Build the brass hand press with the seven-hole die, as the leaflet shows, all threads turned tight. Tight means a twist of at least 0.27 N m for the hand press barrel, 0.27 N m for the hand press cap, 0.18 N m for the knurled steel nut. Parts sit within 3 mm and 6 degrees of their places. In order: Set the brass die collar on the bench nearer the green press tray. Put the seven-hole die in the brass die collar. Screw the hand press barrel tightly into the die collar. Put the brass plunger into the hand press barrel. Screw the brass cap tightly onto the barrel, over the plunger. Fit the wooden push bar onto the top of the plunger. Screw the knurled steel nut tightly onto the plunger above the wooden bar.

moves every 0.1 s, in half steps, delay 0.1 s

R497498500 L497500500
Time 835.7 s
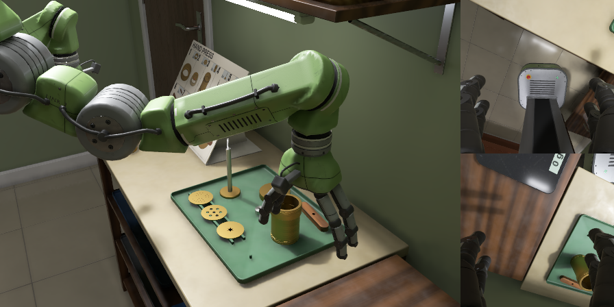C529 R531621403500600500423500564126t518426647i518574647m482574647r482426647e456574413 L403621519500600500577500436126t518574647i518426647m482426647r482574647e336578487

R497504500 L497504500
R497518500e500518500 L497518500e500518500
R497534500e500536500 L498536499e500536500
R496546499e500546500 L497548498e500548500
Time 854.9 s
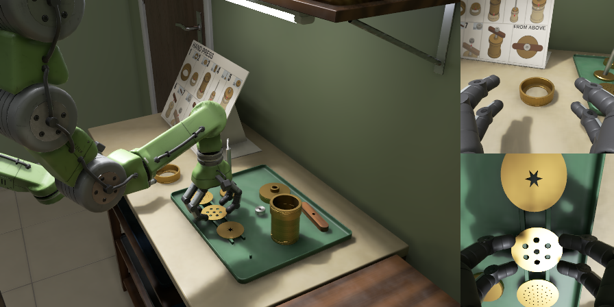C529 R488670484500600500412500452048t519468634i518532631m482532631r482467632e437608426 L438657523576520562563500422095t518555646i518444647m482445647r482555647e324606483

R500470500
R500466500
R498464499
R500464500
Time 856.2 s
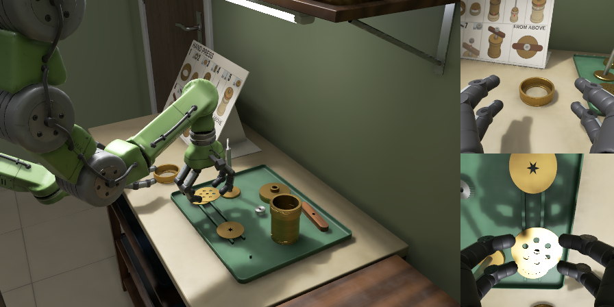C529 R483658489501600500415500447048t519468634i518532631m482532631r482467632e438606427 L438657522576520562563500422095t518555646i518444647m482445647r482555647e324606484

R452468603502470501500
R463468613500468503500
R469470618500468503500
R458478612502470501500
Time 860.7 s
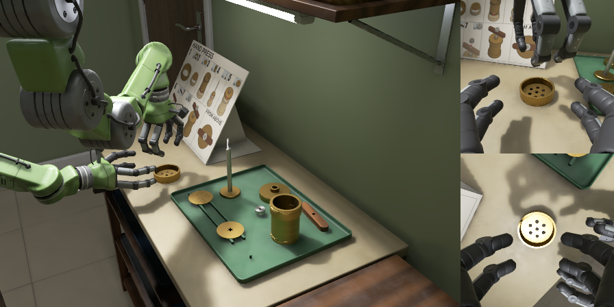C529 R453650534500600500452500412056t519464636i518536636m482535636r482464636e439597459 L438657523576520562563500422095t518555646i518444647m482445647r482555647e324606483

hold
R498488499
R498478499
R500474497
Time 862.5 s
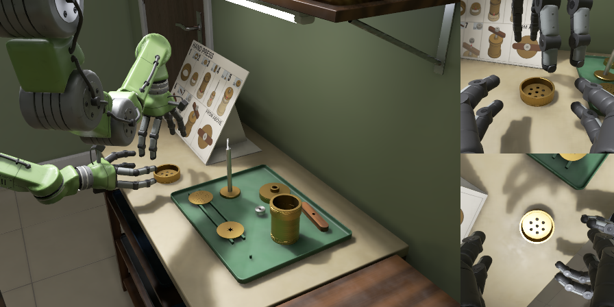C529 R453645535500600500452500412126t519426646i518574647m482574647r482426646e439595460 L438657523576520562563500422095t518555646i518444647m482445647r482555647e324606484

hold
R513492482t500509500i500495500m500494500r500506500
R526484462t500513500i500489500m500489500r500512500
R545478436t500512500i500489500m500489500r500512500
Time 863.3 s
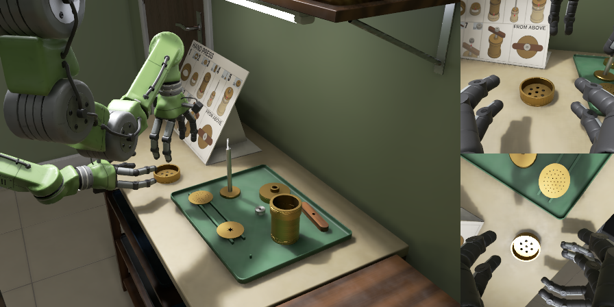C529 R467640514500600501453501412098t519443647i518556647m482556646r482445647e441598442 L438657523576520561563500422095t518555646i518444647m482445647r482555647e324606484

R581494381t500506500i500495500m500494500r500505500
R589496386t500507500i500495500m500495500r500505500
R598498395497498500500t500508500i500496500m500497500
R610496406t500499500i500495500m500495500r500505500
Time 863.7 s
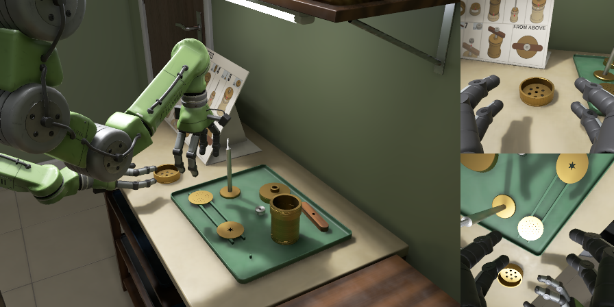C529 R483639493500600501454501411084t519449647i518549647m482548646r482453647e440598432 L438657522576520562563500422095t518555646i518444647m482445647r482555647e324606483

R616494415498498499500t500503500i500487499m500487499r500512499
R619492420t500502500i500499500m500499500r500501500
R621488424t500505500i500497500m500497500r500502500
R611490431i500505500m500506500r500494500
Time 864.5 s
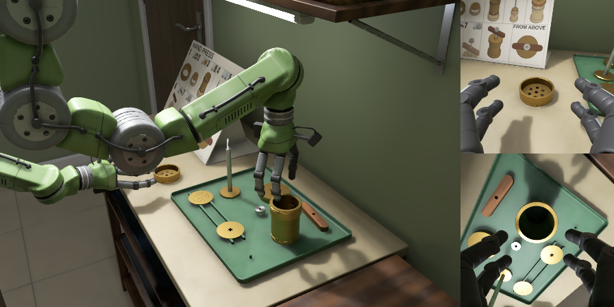C529 R527638463499600501456500410072t519456647i518544646m482544646r482456646e459592431 L438657522576520562563500422095t518555646i518444647m482445647r482555647e324606483

hold
hold
R497498500
hold
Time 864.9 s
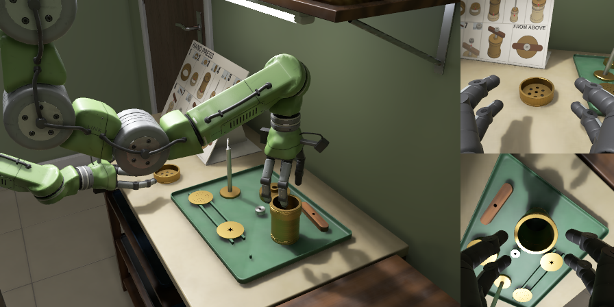C529 R528639462500600501456500410072t519456647i518544646m482544646r482456646e459593431 L438657523576520562563500422095t518555646i518444647m482445647r482555647e324606484

hold
hold
R497498500
hold
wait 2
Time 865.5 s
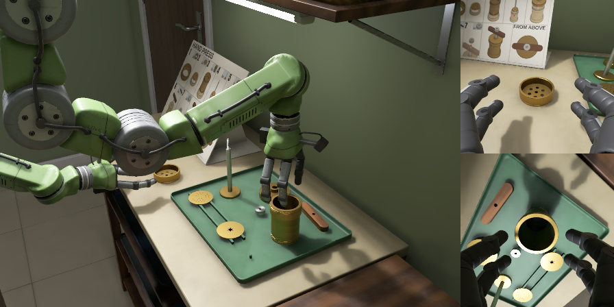C529 R528639462500600501456501410072t519456647i518544646m482544646r482456646e459593431 L438657523576520562563500422095t518555646i518444647m482445647r482555647e324606483

R504512498
R507528497498500499500
R507536497
R504536498
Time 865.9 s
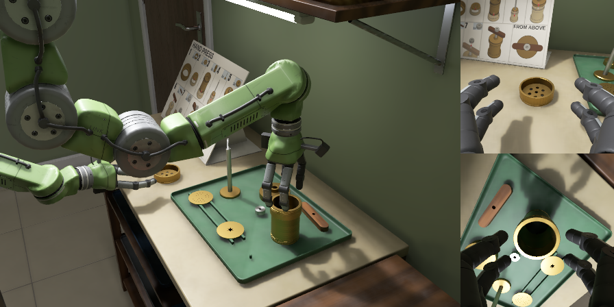C529 R529644462500600500456500410072t519456647i518544646m482544646r482456646e459594431 L438657522576520562563500422095t518555646i518444647m482445647r482555647e324606484

R501532498
R498526499
R498514499
hold
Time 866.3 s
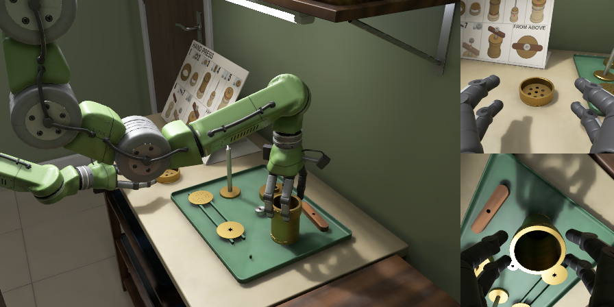C529 R529650462500600500456500410072t519456647i518544646m482544646r482456646e459596431 L438657523576520562563500422095t518555646i518444647m482445647r482555647e324606484

hold
R497500498
Rt500503500i500497500m500497500r500503500 L500500500t500497500i500502500m500502500r500498500
Rt500508500i500491500m500491500r500509500 L508510506t500496500i500504500m500504500r500496500
Rt500512500i500488500m500488500r500512500 L517522514
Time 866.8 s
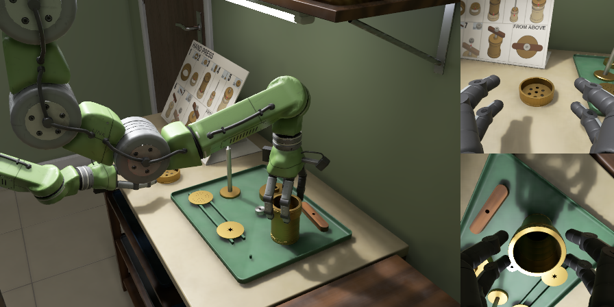C529 R529650462501600500456500410067t519459647i518541646m482542646r482458646e459597431 L439658523576520562563500422091t518553646i518446647m482447647r482554647e325607483

Rt500511500i500489500m500488500r500512500 L527528521i500503500m500503500r500497500
Rt500506499i500490499m500490499r500510499 L531528526t500492500i500512500m500512500r500488500
Rt500516496i500476494m500476495r500523495 L532520525498500499500t500501500i500501500m500501500r500498500
Rt500525492i500463487m500463488r500535488 L530512523t500494501i500511500m500510500r500489500
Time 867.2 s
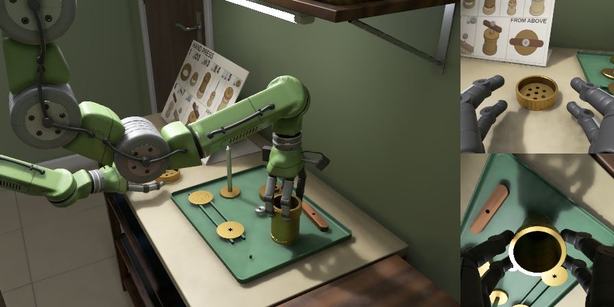C529 R529650462501600500456500410056t519464647i518536647m482536647r482464646e459597431 L445664528576519562563500422078t518547646i518454647m482455647r482546647e333610480

Ri500463488r500536488 L528506522t500504500i500495500m500494500r500505500
R498494499 L526502523t500502500
R496480502t499524493 L522500520
R491460506500496500500 L517498517
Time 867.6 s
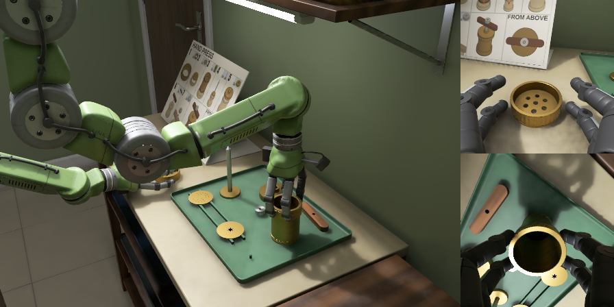C529 R529649462500600500456500410054t519465646i518536646m482535646r482465646e459596431 L451665533576519561563500422084t518550647i518450647m482450647r482550647e340611480

R470442523500478500500 L509498509
R443430540500456500500
R417434559500438500500
R404440572500428500500
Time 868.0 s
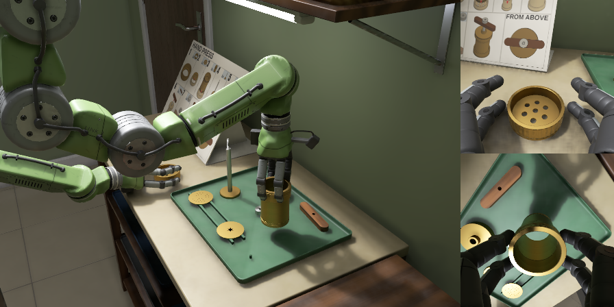C529 R519637469501600500482500402054t519465646i518536646m482535646r482465646e454592432 L453665534576519562563500422085t518551647i518449647m482449647r482550647e341612480

R395456580500424500500
R394468585502424501500
R393478587500424503500 L500500500
R395482590500424503500
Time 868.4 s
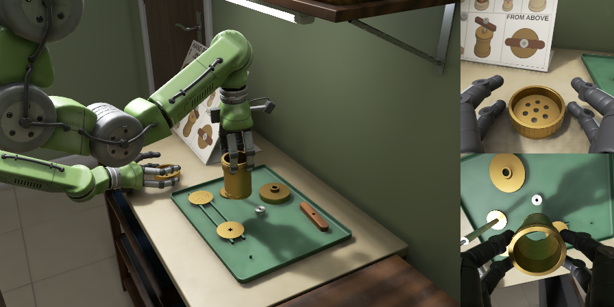C529 R498631486501600500535499406054t519465646i518536646m482535646r482465646e445589433 L453665534576519561563500422085t518551647i518449647m482449647r482550647e341612480

R399482596500422503500
R403480601502422501500
R408476604502424501500
R412476605502424501500
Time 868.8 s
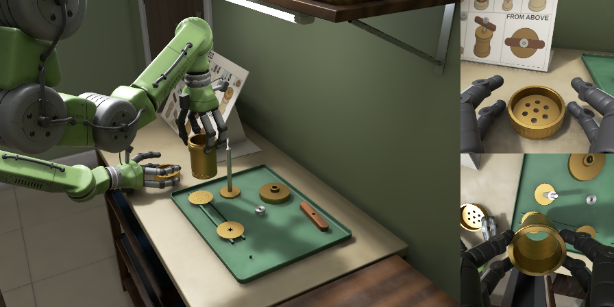C529 R478628506501600499579499439054t519465646i518536646m482535646r482465646e443585441 L453665534576520562563500422085t518551647i518449647m482449647r482550647e341612480

R413482607502424501500
R412494605502424501500
R420510590502430501500
R432524572502442501500
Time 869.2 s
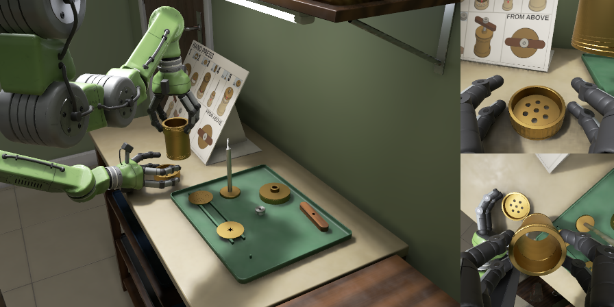C529 R460628528501600499599499488054t519465646i518536646m482535646r482465646e441580455 L453665534576520562563499422085t518551647i518449647m482449647r482550647e341612480

R452528547502458501500
R468522529503470502500
R485510511504484501500
hold
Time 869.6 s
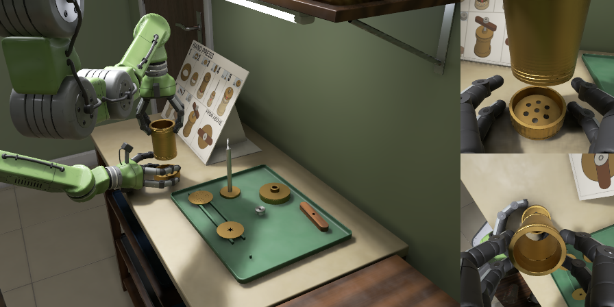C529 R453633535500600499599500510054t519465646i518536646m482535646r482465646e439581460 L453665534576520561563499422085t518551647i518449647m482449647r482550647e341612480

hold
hold
hold
hold
R498508499
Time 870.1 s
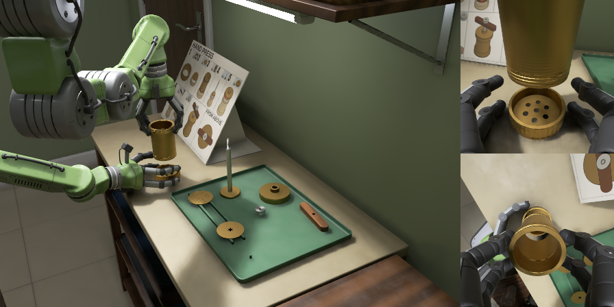C529 R453634535500600500599500511054t519465646i518536646m482535646r482465646e439582460 L453665534576520561563499422085t518551647i518449647m482449647r482550647e341612480

R498522496
R498532496
R500534497
R500528497
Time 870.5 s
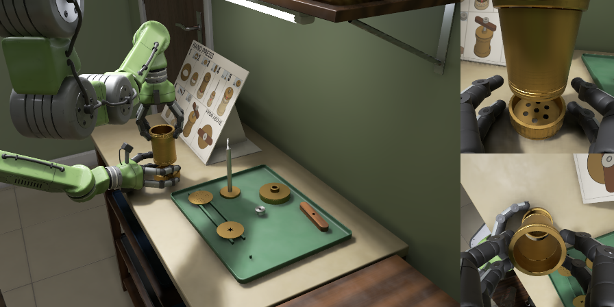C529 R453639535500600500599500511054t519465646i518536646m482535646r482465646e439584459 L453665534576520561563499422085t518551647i518449647m482449647r482550647e341612480

R500518497
R498510499i501464488m501464488r501535489
R498510499i501464488m501464488r501535489
R500508497i501464488m501464488r501535488
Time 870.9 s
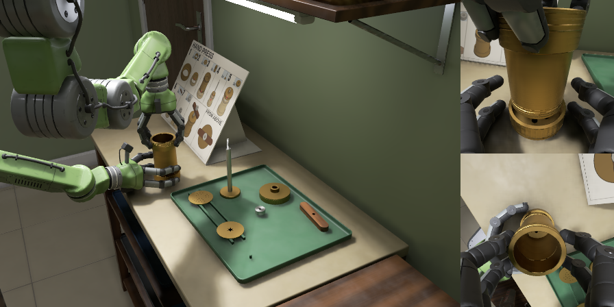C529 R453644535500600500599500511054t519465646i518536646m482535646r482465646e439586459 L453665534576520561563499422085t518551647i518449647m482449647r482550647e341612480

R501508498i501464488m501465488r501535488
R500508497i501464488m501464487r501535488
R500508497i501464488m501464487r501535488
Ri501464488m501465488r501535489
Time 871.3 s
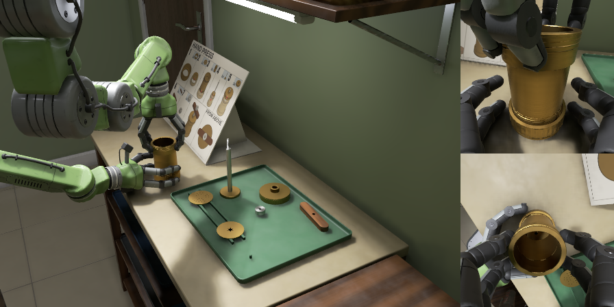C529 R453647535500600500599500511054t519465646i518536646m482535646r482465646e439587459 L453665534576520561563499422085t518551647i518449647m482449647r482550647e341612480

Ri501464488m501465488r501535488
Ri501464488m501465488r501535488
Ri501464488m501465488r501535488
R498498499500504500500i501464488m501465488r501535488 Lt500495500i500502500m500502500r500498500
R498498499500516500500i502464488m502465488r502535488 Lt500493500i500508500m500507500r500492500
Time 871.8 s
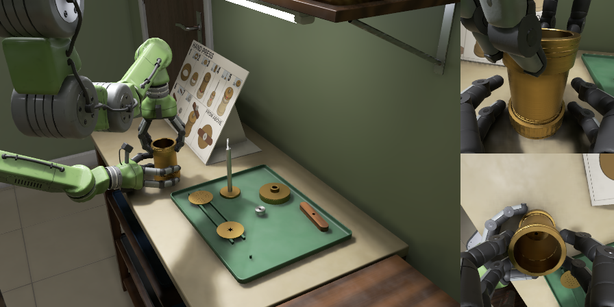C529 R453647535500600500600500510054t519465646i518536646m482535646r482465646e439587459 L453665534576520561563499422084t518550647i518449647m482449647r482550647e341612480

R498500499500534500500i502464488m502465488r502535488 Li500510500m500510500r500490500
R500500497500556500500i502464488m502465488r502535488 Lt500498500i500504500m500504500r500496500
R500500497500576500500i502464488m502465488r502535488 Li500504500m500499500r500496500
R501500498500592500500i502464488m502465488r502535488 Lr500501500
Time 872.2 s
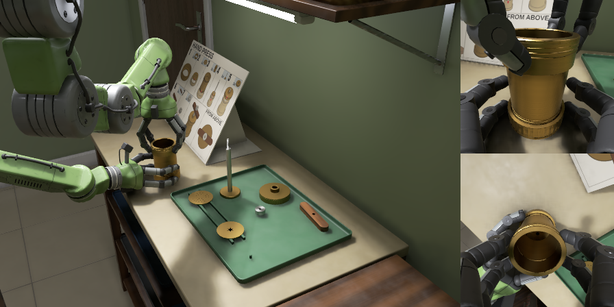C529 R453648535500600500596500473054t519465646i518535646m482535646r482465646e439588459 L453665534576519561563499422072t518544647i518457647m482454647r482544647e341612480

R500500497500604500500i502464488m502465488r502535488 Lt500498500
R500500497500610500500i502464488m502465488r502535488 Lt500499500m500501500r500499500
R500500497500610500500i502464488m502465488r502535488 Lt500494499i500508499m500509499r500491499
R501500498500612500500i502464488m502465488r502535488 Lt500488499i500518497m500519498r500481498
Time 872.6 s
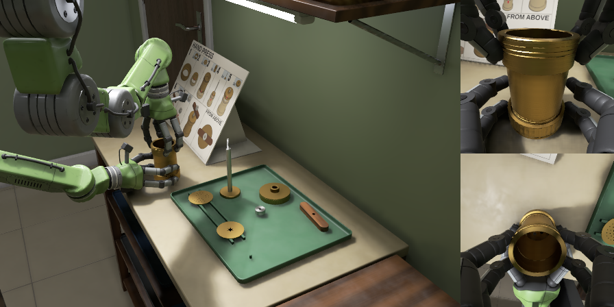C529 R453648535500600500551500414054t519465646i518535646m482535646r482465646e439591459 L453665534576520561563499422066t518542647i518460647m482454647r482543647e341612480

R501500498500612500500i502464488m502465488r502535488 Lt500482498i500526495m500528496r500472495
R501500498500610500500i502464489m502464488r502535489 Lt500502500i500497500m500504500r500497500
R501500498500610500500i502464489m502464488r502534489 Lt500504500i500496500m500504500
R501500498500612500500i502464489m502464488r502534489 Lt500505501i500496500m500505500
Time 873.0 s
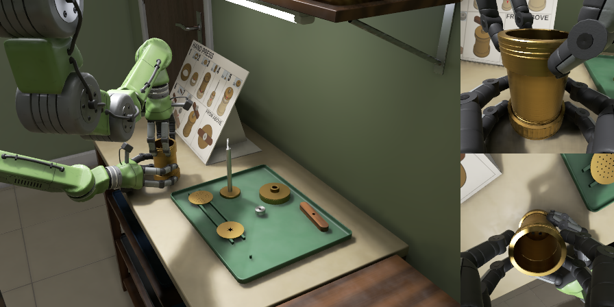C529 R453648535500600500473500404054t519465646i518536646m482535646r482465646e439593459 L453665534577520561562499422062t518539646i518461647m482456647r482543646e341612480

R500500500500612500500i502464489m502465488r502535489 Lm500506500r500496500
R501500498500610500500i502464489m502465488r502535489 Lt501500500m500507500r500495500
R501500498500610500500i502464489m502464488r502534489 Lt500499500i500501500m500508500r500494500
R501500498500610500500i502464489m502464488r502535489
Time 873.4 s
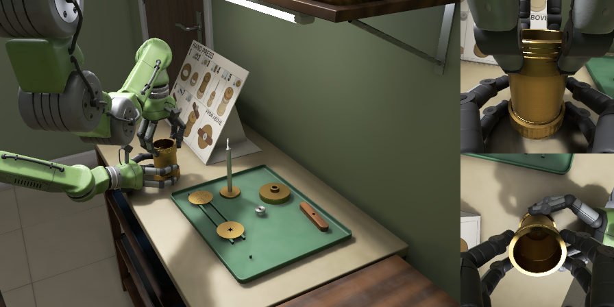C529 R453648535500600500412500452054t519465646i518536646m482535646r482465646e439595460 L453665534577520561563499422066t519541647i518459647m482456647r482544646e341612480

R501500498500610500500i502464489m502464488r502535489 Lm500509499r500493500
R501500498500612500500i502464489m502464488r502535489 Lm500510499r500492500
R501500498500612500500i502464489m502464488r502535489
R500500497500610500500i502464489m502465488r502535489 Lm500511499r500491500
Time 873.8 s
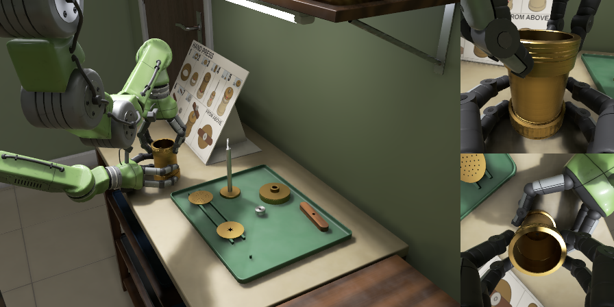C529 R453648535500600500405500530054t519465646i518536646m482535646r482465646e439597460 L453665534577519561563499422065t518541647i518460647m482456647r482544647e341612480

R498500499500610500500i502464489m502465488r502535489 Lr500490500
R498500499500612500500i502464489m502465488r502535489 Lm500511499
R498500499500612500500i502464488m502465488r502535488 Lm500512499r500489500
R498500499500610500500i502464488m502465488r502535488 Lr500488500
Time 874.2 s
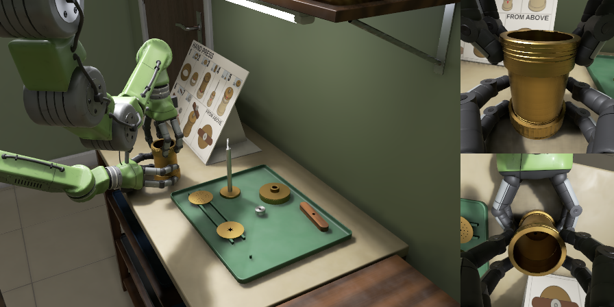C529 R453648535500600500455500589054t519465646i518535646m482535646r482465646e439598460 L453665534577520561563499422065t518541647i518460647m482457647r482544647e341612480

R498500499500610500500i502464488m502465488r502535488 Lm500513499
R498500499500610500500i502465488m502465488r502535488 Lm500514498r500487499
R498500499500608500500i502464488m502465488r502535488
R498500499501594498500i502465489m502465488r502535489 Lr500486498
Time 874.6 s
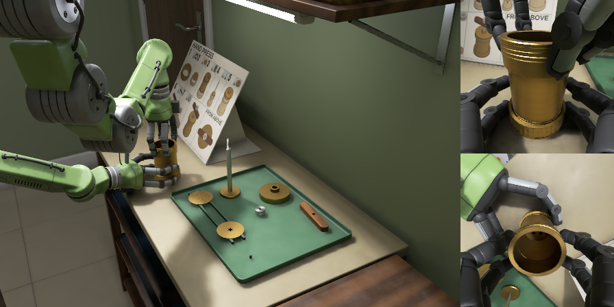C529 R453648535500600500531500595054t519465646i518535646m482535646r482465646e439599460 L453665534577519561563499422065t518541647i518460647m482457647r482544647e341612480

R498500499501574498500i502465489m502465488r502535489 Lm500515498
R498500499500542500500i502465489m502465488r502535489 Lr500485498
R498500499500516500500i502464489m502465488r502535489 Lm500516498
Ri502464489m502465488r502535489 Lr500484498
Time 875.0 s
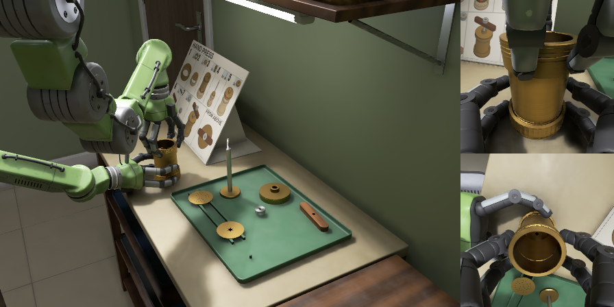C529 R453648535500600500562500578054t519465646i518535646m482535646r482465646e439600460 L453665534577519561563499422065t518541647i518460647m482457646r482543647e341612480

Ri502465489m502465488r502535489 Lm500517498r500483498
R498502499500500500500t499518496i502473493m502473493r502527493
R498500499t500506499i501490499m501490499r501510499 Lm500518498r500482498
R498498499t500499500i500501500m500501500r500499500
R498498499t500499500i500501500m500501500r500499500
R498498499500498500500t500499500i500501500m500501500r500499500 Lm500519498r500481498
R498498499500488500500t500498500i500502500m500502500r500499500
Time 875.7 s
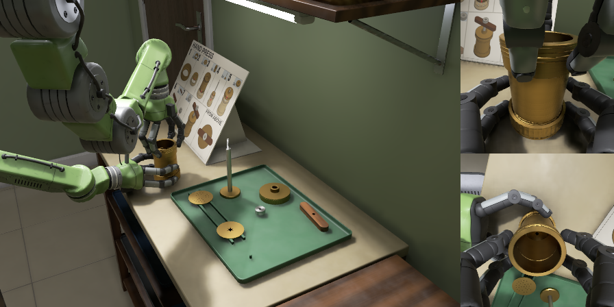C529 R453648535500600500562500578059t519463646i518538646m482538646r482462646e439600460 L453665534577519561563499422065t518541647i518460647m482457647r482543647e341612480

R498498499500474500500t500496500i500504500m500504500r500496500 Lm500520498r500480498
R498498499500448500500t499496500i500504500m500504500r500496500 Lm500520497r500479497
R501498498500422500500 Lm500521497
R501500498500404500500i500501500m500501500r500499500
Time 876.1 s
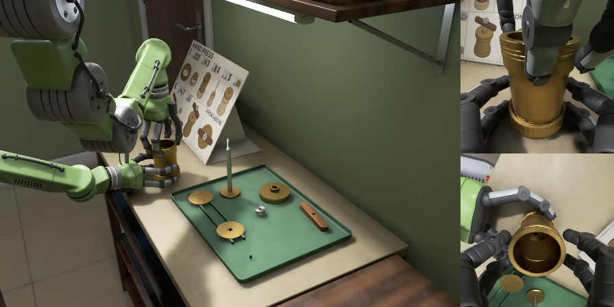C529 R453648535500600500531500595067t519459646i518541646m482541646r482459646e439599460 L453665534576519561563499422065t518541647i518460647m482457646r482543647e341612480

R501500498500396500500 Lr500478497
R498500499500392500500 Lm500522497
R498498499500392500500 Lr500477497
R500498497500392500500 Lm500523497
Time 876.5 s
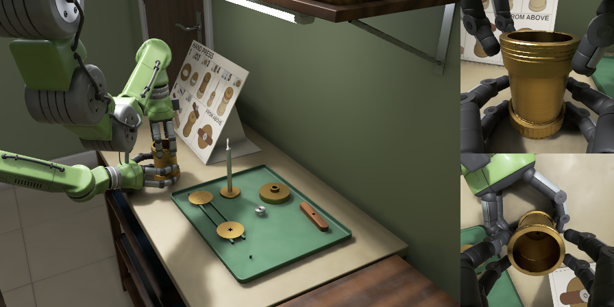C529 R453648535500600500456500590067t518458646i518542646m482542646r482459646e439598460 L453665534576519561563499422065t518541647i518460647m482457647r482543647e341612480

R500498497500392500500 Lr500476497
R500498497500392500500 Lr500476496
R500500497500392500500 Lm500524497r500475496
R500500497500390500500 Lm500524496
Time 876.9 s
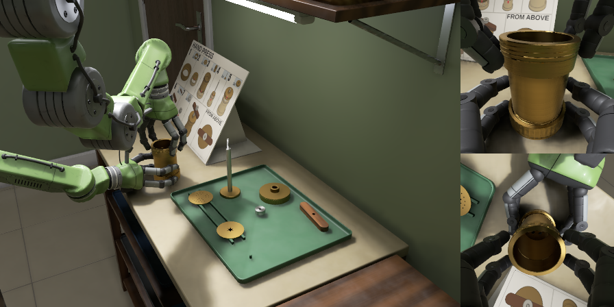C529 R453648535500600500406500533067t518458646i518542646m482542646r482459646e439597460 L453665534576519561563499422065t518541647i518460647m482457647r482543647e341612480

R500498500500392500500 Lm500525496
R500498500500392500500 Lr500474496
R500500497500392500500 Lm500526496
R500498497500390500500 Lr500473495
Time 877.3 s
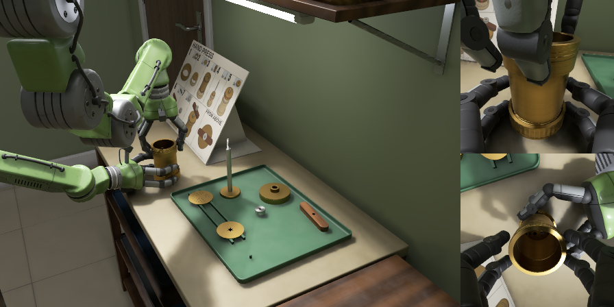C529 R453648535500600500406500466067t518458646i518542646m482542646r482459646e439596460 L453665534576519561563499422065t518541647i518460647m482457647r482543647e341612480

R500498497500390500500
R500498497500392500500 Lm500527496
R500500497500392500500 Lm500527496r500472495
R498498499500392500500 Lm500528495
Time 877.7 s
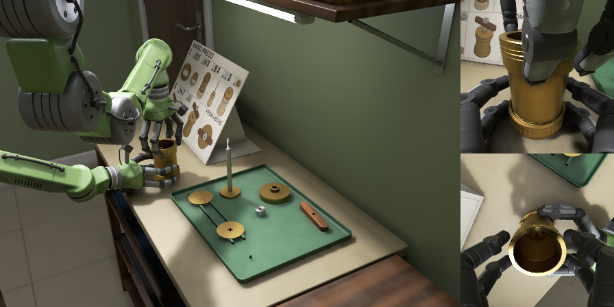C529 R453648535500600500467500406067t518458646i518542646m482542646r482459646e439594460 L453665534576519561563499422065t518541647i518460647m482457647r482543647e341612480

R498498499500392500500
R498498499500392500500 Lm500529495r500471495
R500500497500390500500 Lr500471494
R501498498502392501500
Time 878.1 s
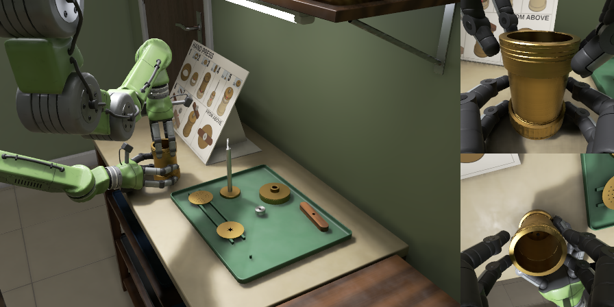C529 R453648535500600499534499406067t518458646i518542646m482542646r482459646e439592460 L453665534576519561563499422065t518541647i518460647m482457647r482543647e341612480

R500498497502392501500 Lr500470494
R500498497500392500500 Lm500530494
R500500497500390500500
R500500497500392500500 Lm500531494r500469494
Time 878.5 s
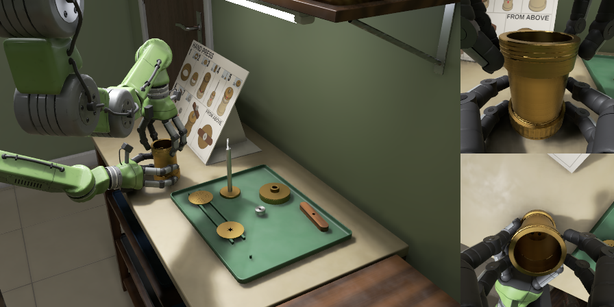C529 R453648535500600500594500467067t518458646i518542646m482542646r482459646e439590459 L453665534576519561563499422065t518541647i518460647m482457647r482543647e341612480

R501498498500394500500
R498498499500408500500 Lm500532494r500468494
R498498499500426500500 Lm500532493r500468493
R500500497500458500500
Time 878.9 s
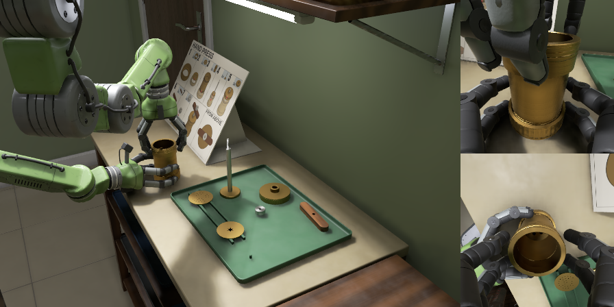C529 R453648535500600500595500532067t518458646i518542646m482542646r482459646e439588459 L453665534576519561563499422065t518541647i518460647m482457647r482543647e341612480

R501498498500484500500 Lm500533493
Lr500467493
hold
Lm500534493
Lm500534492r500466492
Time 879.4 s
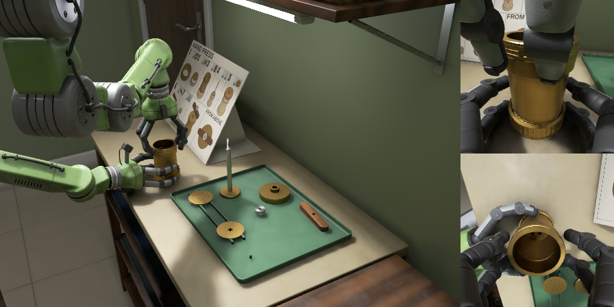C529 R453648535500600500592500539067t518458646i518542646m482542646r482459646e439587459 L453665534576519561563499422065t518541647i518460647m482457647r482543646e341612480

hold
R500500497 Lm500535492
Lr500465492
hold
R500498497 Lm500536492
Lr500464492
Rt500506500i500494500m500494500r500506500 Lm500536491r500464491
R500498497502500501500t500511500i500489500m500489500r500511500 Lm500537491
Rt500504500i500494500m500494500r500506500 Lr500463491
R500498497t500511498i500484497m500484497r500516497
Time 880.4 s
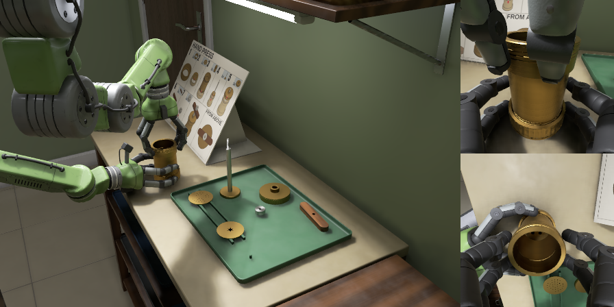C529 R453648535500600500592500539058t518463647i518537647m482537647r482463647e439588459 L453665534576519561563499422065t518541647i518460647m482458647r482543646e341612480

R500500497500504500500t500520495i500470492m500470492r500529492
R500500497500508500500t500526493i500464488m500464488r500536488 Lm500538491
R500500497500524500500 Lm500538490r500462490
R500502497500548500500m500466489
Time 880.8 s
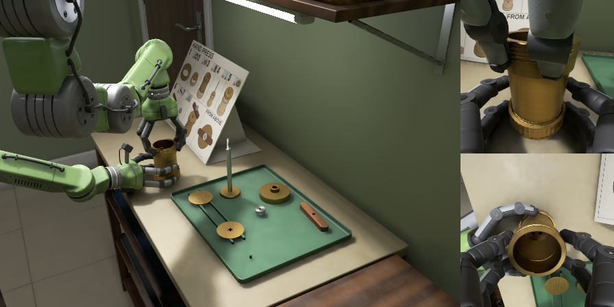C529 R453648535500600500594500535055t519464646i518535646m482535646r482465646e439588459 L453665534576520561563499422065t518541647i518460647m482458647r482543646e341612480

R498502499500572500500 Lm500539490r500461490
R498502499500594500500
R498504499500608500500
R500504500500612500500
